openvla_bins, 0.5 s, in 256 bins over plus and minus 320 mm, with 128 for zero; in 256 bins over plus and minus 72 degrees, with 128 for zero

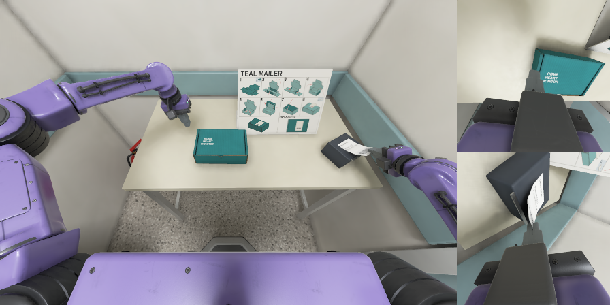R 567 -5 596, 12 -32 94, -33 -91 -26, 0. L -177 -127 647, 17 49 85, 99 -9 -14, 0. Base. Head 0 55. Camera 608, 0 -57 -82

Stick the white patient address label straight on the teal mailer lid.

110 107 99 131 133 139 0 128 128 128 128 128 128 0 128 128 128 128 128
